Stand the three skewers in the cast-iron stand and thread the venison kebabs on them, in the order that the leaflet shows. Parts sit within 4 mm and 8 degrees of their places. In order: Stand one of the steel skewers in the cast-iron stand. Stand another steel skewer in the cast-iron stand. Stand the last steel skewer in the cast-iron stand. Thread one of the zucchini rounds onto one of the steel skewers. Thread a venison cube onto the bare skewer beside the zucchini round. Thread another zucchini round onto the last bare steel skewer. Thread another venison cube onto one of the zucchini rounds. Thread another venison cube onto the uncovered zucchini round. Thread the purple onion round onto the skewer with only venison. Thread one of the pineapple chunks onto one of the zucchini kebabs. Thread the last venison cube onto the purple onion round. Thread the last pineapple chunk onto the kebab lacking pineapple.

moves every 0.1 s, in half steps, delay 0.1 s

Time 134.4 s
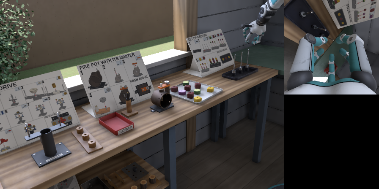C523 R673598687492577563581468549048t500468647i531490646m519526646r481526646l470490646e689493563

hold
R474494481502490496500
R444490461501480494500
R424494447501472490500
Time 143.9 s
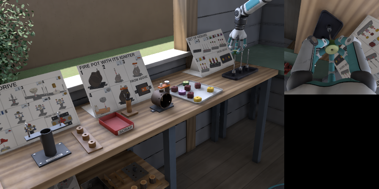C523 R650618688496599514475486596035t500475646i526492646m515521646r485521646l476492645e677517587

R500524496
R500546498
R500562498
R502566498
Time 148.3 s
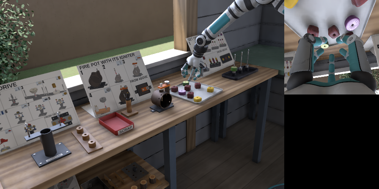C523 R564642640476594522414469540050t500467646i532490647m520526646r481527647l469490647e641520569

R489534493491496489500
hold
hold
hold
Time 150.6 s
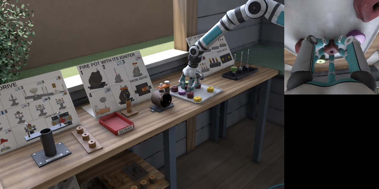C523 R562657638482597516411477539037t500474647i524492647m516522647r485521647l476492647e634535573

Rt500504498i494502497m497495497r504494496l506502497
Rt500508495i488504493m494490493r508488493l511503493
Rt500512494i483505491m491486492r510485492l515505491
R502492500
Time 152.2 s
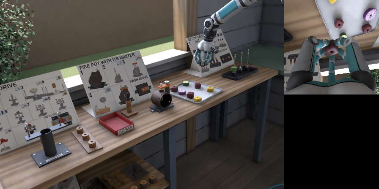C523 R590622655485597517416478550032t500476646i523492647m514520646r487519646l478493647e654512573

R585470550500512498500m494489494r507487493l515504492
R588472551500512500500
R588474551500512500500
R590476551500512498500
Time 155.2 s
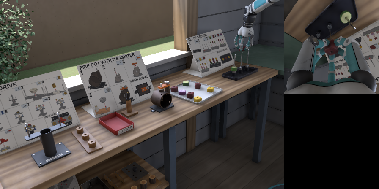C523 R666616700493598519439481577032t500476646i523492647m514519646r486519646l478492646e684522592

R500516496
R500536498
R500558498
R502568498
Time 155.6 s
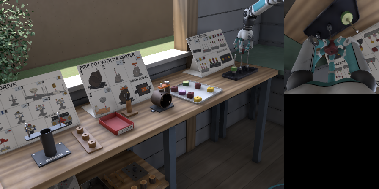C523 R665622700493598519439481577032t500476646i523492647m514519646r486519646l478492646e684524594

R502568498
R502566496
R500562496
R500546496
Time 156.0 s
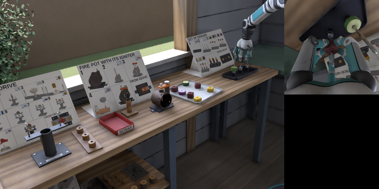C523 R666638700493598519439481577032t500476646i523492647m514519646r486519646l478492646e683530597

R500528498t500509496i486503493m497492497r504491496l512503494
R500514498t500503499i495501498m499497499r501497499l504501498
R500506496t500499500i501500500m500501500r499500500l499500500
hold
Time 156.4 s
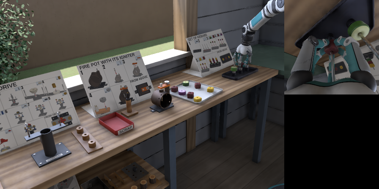C523 R665646700493598519439481577033t500475647i523492647m515520646r486519647l478492647e683535599

R502498498m501500500r500501500
Rt500500499i500500499m501500499r500501499l500500499
Rt500498499i502499499m502502499r498502499l498499499
Rt500493499i507497499m505505499r495506499l492497499
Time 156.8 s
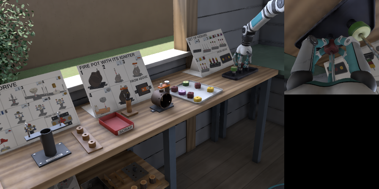C523 R666646700493598519439481577036t500473647i525492647m515521646r486521647l476492647e683535599

Rt500492500i508497500m506507500r495506500l491498500
Rt500495501i505499501m503505501l494499501
R500486496t500500501i501500501m500501501r499501501l498500501
R500458498i499501500
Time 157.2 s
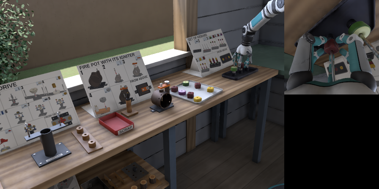C523 R666646700493598519439481577051t500466646i532489647m520527646r481527646l469490646e683535599

R500430498
R500408496
R498398496
R493394495504498502500
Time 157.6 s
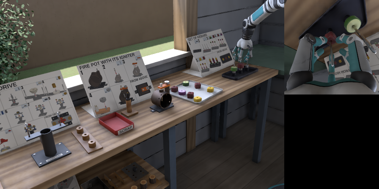C523 R665633700493598519439480577049t500467647i531490647m519526647r481526647l469490647e683528596

R479406488512494501500
R447430475524490502500
R420456466532484503500
R407478459537480504500
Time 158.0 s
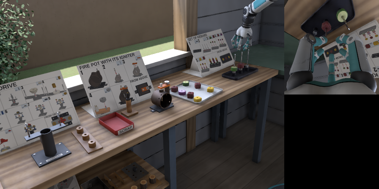C523 R659613698491595529436472572049t500467647i531490647m519526647r481526647l469490647e682514587

R405496459537480506500
R407506459535480507500
R407510459529480505500
R406512461514480501500
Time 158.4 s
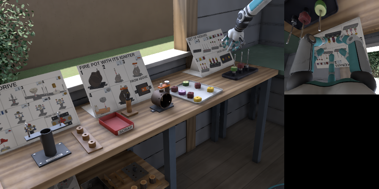C523 R638611690482584552428453551049t500467647i531490647m519526647r481526647l469490647e676504576

R406514463502480496500
R406518465495478494500
R406520465495478494500
R408524463497480494500
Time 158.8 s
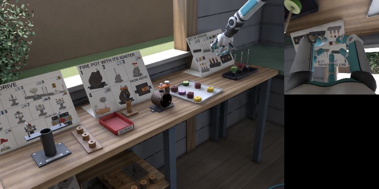C523 R617615682475582552420452536049t500467647i531490647m519526647r481526647l469490647e669505574

R408526463502480498500
R410530465504480502500
R412534465504480500500
R412538465497480494500
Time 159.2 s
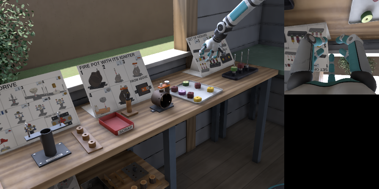C523 R596621675469582548414454523049t500467647i531490647m519526647r481526647l469490647e660510574

R412540469489480489500
R417546470480482482500
R423550472474484479500
R433554477476486478500
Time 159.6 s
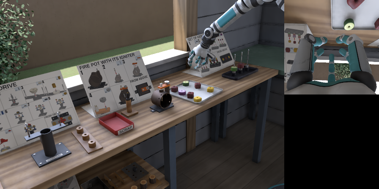C523 R576631667471588537408464513049t500467647i531490647m519526647r481526647l469490647e649521577

R446556481478488480500
R460556486480490482500
R473552493482492484500
R485536495489496489500
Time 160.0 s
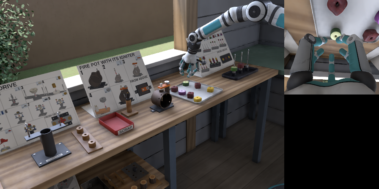C523 R564644663483597518402482509049t500467647i531490647m519526647r481526647l469490647e638544581

R498516496
R502498498500500500500
hold
R502498500
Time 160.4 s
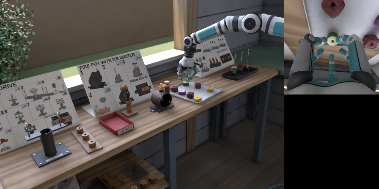C523 R562649662488598513401487508049t500467647i531490647m519526647r481526647l469490647e635555583

hold
hold
hold
R506496501
hold
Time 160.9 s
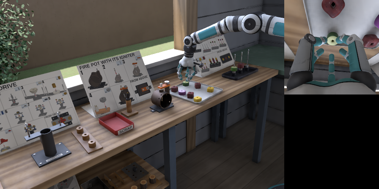C523 R562649662488598513401487508049t500467647i531490647m519526647r481526647l469490647e635555583

hold
hold
R501500494
R503502492
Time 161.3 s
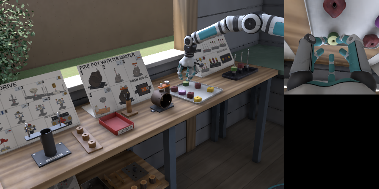C523 R562649662488598513401487508049t500467647i531490647m519526647r481526647l469490647e635555583

R503500492
R503504492
R501520494
R502532498
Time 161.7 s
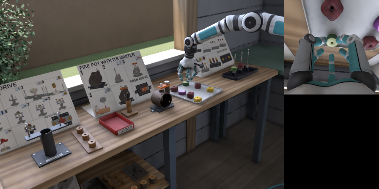C523 R562651661488598513401487508049t500467647i531490647m519526647r481526647l469490647e635553582

R502532500
R502522500t500503500i498501500m499499500r501498500l502501500
R504514498t500506500i495502500m497496500r503495500l506502500
R502504500t500509500i492503500m495493500r505493500l509503500
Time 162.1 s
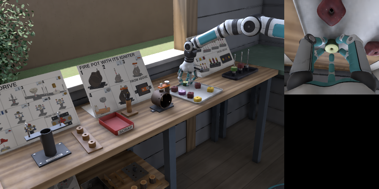C523 R562657660488599513401487508047t500469647i530490647m519526647r481526647l470490647e635558583

Rt500510500i490503500m494491500r507491500l510503500
Rt500501500i495501500m494491500r501499500l506502500
Rt500504497i495501497m497496497r504495497l505502497
Rt500508495i489503494m494492494r507490493l511503494
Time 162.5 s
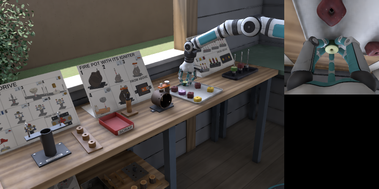C523 R562657661488598513401487508038t500473648i526492648m515521649r484522648l475492649e635558583

Rt500513494i484505491m491488491r511486491l516505491
hold
R504492498r509487492l515506492
R504468498
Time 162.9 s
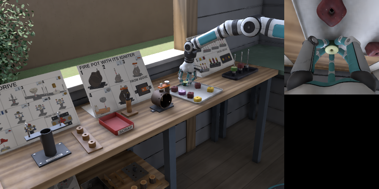C523 R562658661488598513401487508035t500475647i525492647m515521646r485521647l476492647e635559583

R506436501m492488493
R523408510500504500500
R544398518498506500500
R567404525498510500500
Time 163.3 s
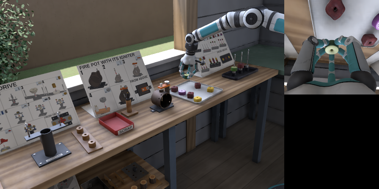C523 R566643662488598513401487510035t500475647i525492647m515521646r485521646l476492647e637549582

R586420534498514498500
R597434541500514498500
R603444544500516500500
R605450546498518500500
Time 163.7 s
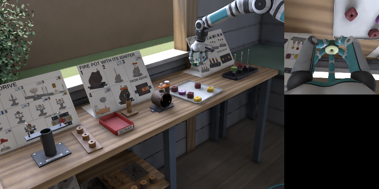C523 R584626670490598514403487520035t500475647i525492647m515521646r485521646l476492647e646533583

R607456545498518498500i484506492r508487493
R609462545500518498500
R609466545500518498500
R609468545500518498500
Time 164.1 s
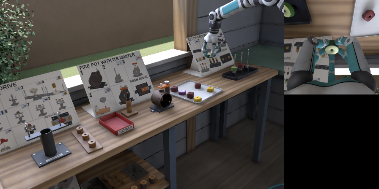C523 R608617680492599514407488534035t500475647i525492647m515521646r485521646l476492647e658524585

R611470547500518498500
R611474547500520500500
R611476547500520500500
R611478547500518498500
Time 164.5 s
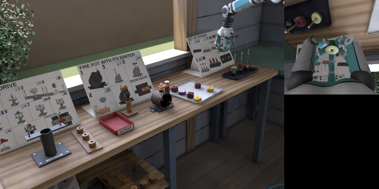C523 R633612691494599515413488547035t500475647i525492647m515521646r485521646l476492647e668522589

R611482547498518498500
R611484545498518500500
R613486545500518500500
R611490545502518500500
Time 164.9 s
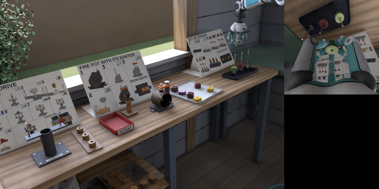C523 R658608702496599514420489559035t500475647i525492647m515521646r485521646l476492647e678526594

R607496543500518498500
R588502535500514498500
R563506526502510500500
R533502513502506500500
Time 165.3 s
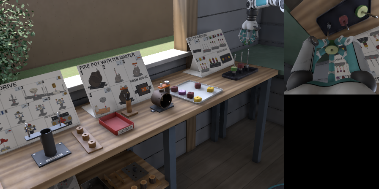C523 R679608711498599514427489568035t500475647i525492647m515521646r485521646l476492647e687536600

hold
hold
hold
hold
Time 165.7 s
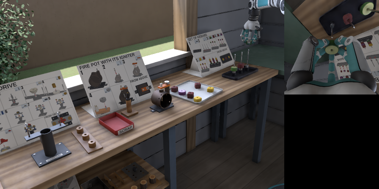C523 R682609713499599515428489569035t500475647i525492647m515521646r485521646l476492647e689539602

hold
R500498496
R497496494i484506492m493487493r507487494
hold
R500496496
hold
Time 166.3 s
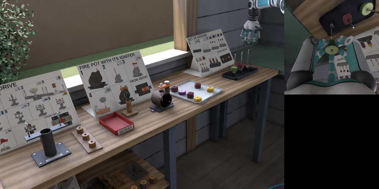C523 R681609712499599515428489569035t500475647i525492647m515521646r485521646l476492647e689538601

hold
R504526496
R503552494
R504546496
R502520498
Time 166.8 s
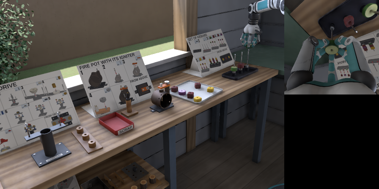C523 R682616712499599514428489569035t500475647i525492647m515521646r485521646l476492647e689539602

R500512496
R500518496
R500536496
R502556496
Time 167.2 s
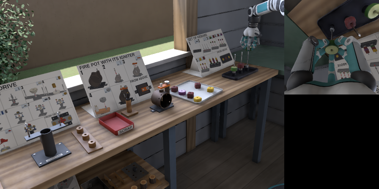C523 R682621712499599515428489569035t500475647i525492647m515521646r485521646l476492647e689540602

R502564498
R500564498
R500562498
R500562496
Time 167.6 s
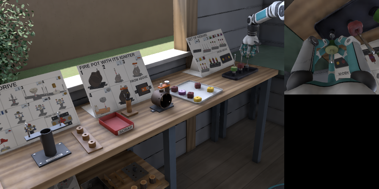C523 R682636712499599514428489569035t500475647i525492647m515521646r485521647l476492647e689546604

R502546496
R502526498t500508496i488505494m494490495r506490495l511505494
R500512496t500503499i496502499m498497499r502496499l504502499
R500506496t500499500i501500500m501500500r500501500l499500500
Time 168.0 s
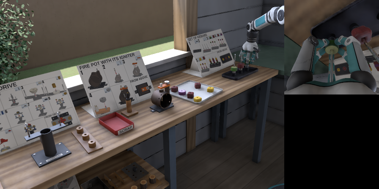C523 R682645712499599514428489569035t500475647i526492647m515521646r484521647l476492647e689552605

hold
Rm500500499r500500499
Rt500500499i500500499m500500499r499500499l500500499
Rt500497500i502499500m501502500r498502500l497499500
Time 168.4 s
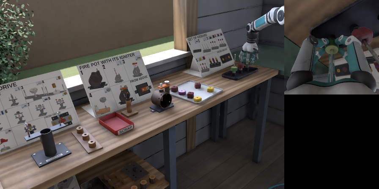C523 R682646712499599515428489569039t500473647i527492647m516523647r484523647l474492647e689552606

Rt500493500i506498500m504505500r496505500l493498500
R500498498m504505500l494498500
Ri502499500m502503500r498502500l497499500
R500494496t500499500
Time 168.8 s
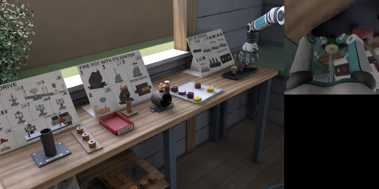C523 R682646712499599515428489569051t500467647i532490647m520527646r480527647l469490647e689552606

R502468496m500499500
R502436498
R502408498t500501500r501500500
R500394496
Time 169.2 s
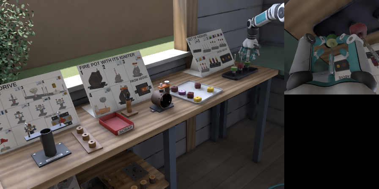C523 R682637712499599515428489569051t500466647i531490647m520527646r480527647l468490647e689548605

R489392489506498501500
R476400480512498501500
R463428470518496502500
R450462463524494504500
